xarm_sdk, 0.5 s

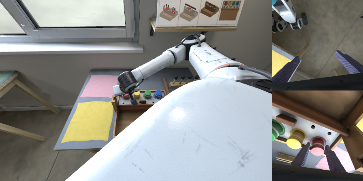R 446 -248 70, 40 -19 -89, 42 91 0, 52. L 341 371 262, 0 0 -100, 0 100 0, 128. Base. Head -42 50. Camera 127 -51 551, 48 -43 -77, -67 -74 0
right.set_servo_cartesian([446.1, -247.8, 70.1, -180.0, 26.5, 154.9])
right.set_gripper_position(345)
left.set_servo_cartesian([340.8, 371.3, 261.9, 180.0, 0.0, -180.0])
left.set_gripper_position(850)
base.move(0.0, 0.0, 0.0)
head.move(-42.0, 50.1)

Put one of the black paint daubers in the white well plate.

right.set_servo_cartesian([453.4, -264.6, 123.4, -180.0, 23.3, 147.2])
left.set_servo_cartesian([340.7, 371.3, 261.9, 180.0, 0.0, -180.0])
base.move(0.1, 0.1, 0.0)
